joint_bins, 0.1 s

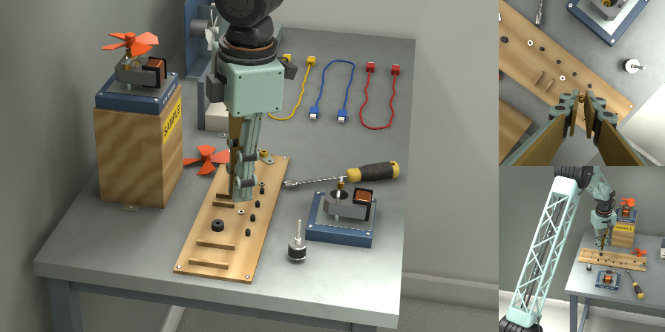R joints 14 41 94 1 44 136, 838 -196 101, 3 0 -100, -50 87 -1, 10. Torso joints 145. Camera 622 938 841, 15 -84 -52, -98 -19 2

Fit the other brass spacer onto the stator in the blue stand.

131 122 137 128 125 125 0 128
